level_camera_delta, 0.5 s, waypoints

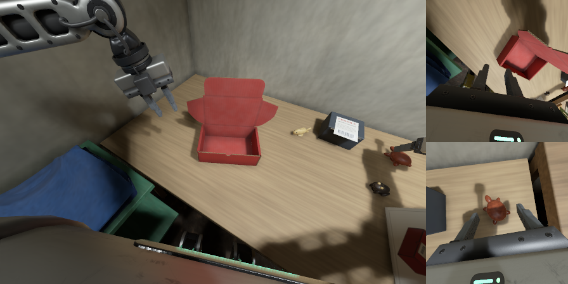R 696 404 269, 34 82 45, 88 -12 -45, 82. L -130 254 316, 22 97 4, 94 -23 26, 35. Base. Head 10 52. Camera 475, 0 79 62, 100 0 0

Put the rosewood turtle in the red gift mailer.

R506545508500500500500 L500500500 B500500500
